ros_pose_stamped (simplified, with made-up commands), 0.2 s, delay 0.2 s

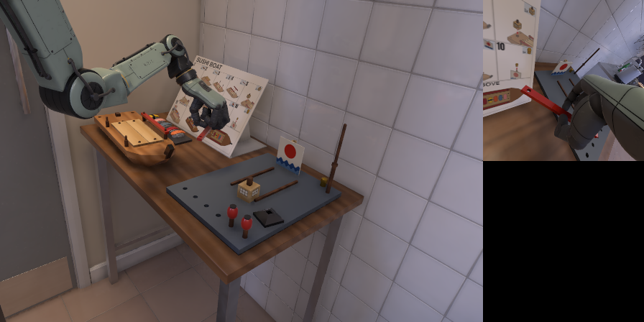R 536 274 969, 2 -2 -100, 81 -59 2, 3, tips 23 40 128, 25 69 130, 8 54 76, -13 52 67. Base. Camera 230 -644 1372, 38 80 -46, 92 -37 10
pose: {position: {x: 0.5364, y: 0.2740, z: 0.9688}, orientation: {x: 0.892, y: 0.451, z: 0.003, w: 0.011}}
gripper: {position: 0.0028}
thumb: {thumb_x: 0.0226, thumb_y: 0.0397, thumb_z: 0.1280}
index: {index_x: 0.0245, index_y: 0.0692, index_z: 0.1304}
middle: {middle_x: 0.0081, middle_y: 0.0541, middle_z: 0.0760}
ring: {ring_x: -0.0133, ring_y: 0.0521, ring_z: 0.0671}
base: {forward: 0.0000, left: 0.0000, turn_left: 0.000}

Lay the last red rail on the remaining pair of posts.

pose: {position: {x: 0.4481, y: 0.3311, z: 0.9759}, orientation: {x: 0.828, y: 0.561, z: 0.004, w: 0.010}}
gripper: {position: 0.0000}
thumb: {thumb_x: 0.0232, thumb_y: 0.0438, thumb_z: 0.1262}
index: {index_x: 0.0253, index_y: 0.0655, index_z: 0.1286}
middle: {middle_x: 0.0082, middle_y: 0.0537, middle_z: 0.0762}
ring: {ring_x: -0.0133, ring_y: 0.0522, ring_z: 0.0671}
base: {forward: 0.0001, left: 0.0000, turn_left: 0.000}
